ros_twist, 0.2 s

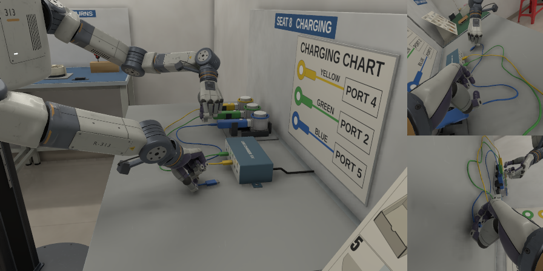R 617 -136 0, 52 3 -85, -3 100 2, 0, tips 17 38 105, 19 52 106, 7 44 66, -10 42 58, -22 41 52. L 595 165 72, -10 -9 -99, -29 96 -6, 10, tips 17 -29 106, 17 -65 108, 6 -44 74, -10 -40 66, -21 -39 60. Base. Camera 711 -848 435, -10 92 -38, 99 11 -1

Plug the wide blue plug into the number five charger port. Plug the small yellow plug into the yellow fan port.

right_twist: {linear: {x: 0.000, y: 0.000, z: 0.000}, angular: {x: 0.00, y: 0.00, z: 0.00}}
right_gripper: {position: 0.015}
right_thumb: {thumb_x: -0.004, thumb_y: -0.047, thumb_z: 0.006}
right_index: {index_x: -0.006, index_y: 0.048, index_z: 0.005}
right_middle: {middle_x: 0.000, middle_y: 0.000, middle_z: 0.000}
right_ring: {ring_x: 0.000, ring_y: 0.000, ring_z: 0.000}
right_little: {little_x: -0.001, little_y: -0.002, little_z: 0.011}
left_twist: {linear: {x: 0.000, y: 0.000, z: 0.000}, angular: {x: 0.00, y: 0.00, z: 0.00}}
left_gripper: {position: 0.010}
left_thumb: {thumb_x: 0.000, thumb_y: 0.000, thumb_z: 0.000}
left_index: {index_x: 0.000, index_y: 0.000, index_z: 0.000}
left_middle: {middle_x: 0.000, middle_y: 0.000, middle_z: 0.000}
left_ring: {ring_x: 0.000, ring_y: 0.000, ring_z: 0.000}
left_little: {little_x: 0.000, little_y: 0.000, little_z: 0.000}
cmd_vel: {linear: {x: 0.000, y: 0.000}, angular: {z: 0.00}}
